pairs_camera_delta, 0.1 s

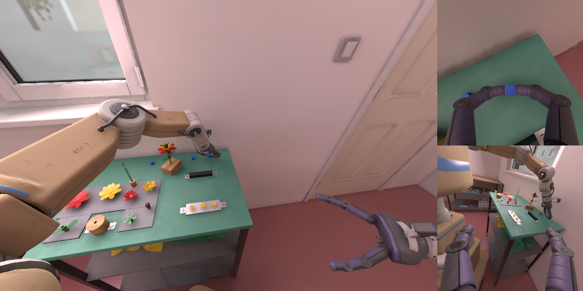R 261 193 346, -94 1 35, 23 -73 65, 126, tips 0 -74 146, 0 74 147. L -47 54 767, 14 40 91, 96 16 -22, 15, tips 0 17 130, 0 -15 130. Base. Camera 530, 0 -80 -60

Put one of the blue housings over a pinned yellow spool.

R: position x=+0 y=+0 z=+0 rotation rx=+0.0 ry=+0.1 rz=+0.0 | L: position x=+2 y=+0 z=-46 rotation rx=+0.0 ry=+1.6 rz=+1.2 grip=-15 thumb thumb_x=+0 thumb_y=-1 thumb_z=+0 index index_x=+0 index_y=+3 index_z=-2 | base forward=+0 left=+0 turn_left=+0.0
